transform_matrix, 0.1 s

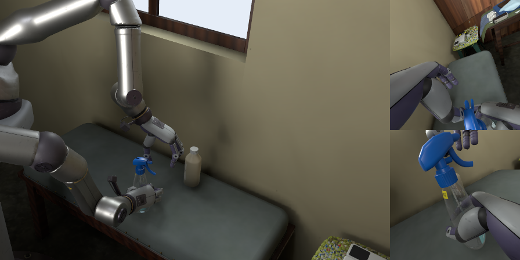R 412 309 52, -48 69 -54, 82 58 0, 39, tips 22 38 136, 24 71 139, 6 116 138, -18 116 134. L 497 299 210, 0 0 -100, -98 -20 0, 59, tips 15 -14 136, 26 -90 138, 5 -90 138, -15 -90 134. Camera 832 -688 989, -19 82 -53, 96 27 7
right matrix: -0.314 0.818 -0.482 0.412 0.445 0.575 0.687 0.309 0.839 0.001 -0.544 0.052; gripper: 0.039; thumb: 0.022 0.038 0.136; index: 0.024 0.071 0.139; middle: 0.006 0.116 0.138; ring: -0.018 0.116 0.134
left matrix: 0.203 -0.979 0.000 0.497 -0.979 -0.203 0.000 0.299 0.000 0.000 -1.000 0.210; gripper: 0.059; thumb: 0.015 -0.014 0.136; index: 0.026 -0.090 0.138; middle: 0.005 -0.090 0.138; ring: -0.015 -0.090 0.134

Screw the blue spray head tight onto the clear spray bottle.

right matrix: -0.319 0.818 -0.480 0.412 0.447 0.576 0.685 0.309 0.836 0.004 -0.549 0.052; gripper: 0.024; thumb: 0.023 0.052 0.133; index: 0.023 0.061 0.137
left matrix: 0.203 -0.979 0.001 0.499 -0.979 -0.203 0.000 0.287 0.001 -0.001 -1.000 0.210; gripper: 0.058; thumb: 0.018 -0.015 0.137; index: 0.026 -0.089 0.139
